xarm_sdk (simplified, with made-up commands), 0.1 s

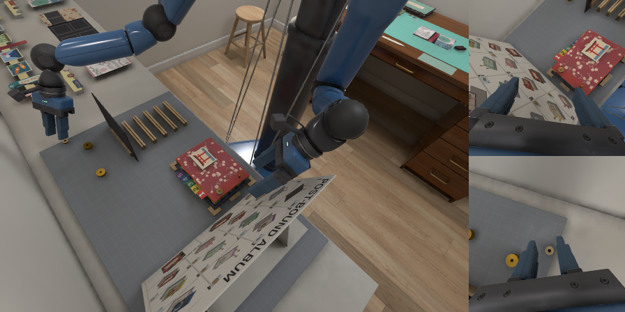R 711 -302 64, 44 25 -86, 50 -86 1, 34. L 399 253 197, 56 -32 -76, -76 -56 -32, 94. Base. Camera 651 390 670, -43 -37 -82, -74 67 8
right.set_servo_cartesian([710.9, -302.5, 64.5, 179.6, -30.1, 30.4])
right.set_gripper_position(306)
left.set_servo_cartesian([399.0, 253.0, 197.4, -157.2, -34.0, -66.6])
left.set_gripper_position(849)
base.move(0.0, 0.0, 0.0)

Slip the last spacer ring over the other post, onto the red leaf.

right.set_servo_cartesian([711.1, -302.5, 53.1, 179.6, -30.1, 30.4])
left.set_servo_cartesian([398.8, 253.1, 197.4, -157.3, -33.9, -66.6])
base.move(-0.1, -0.1, 0.0)
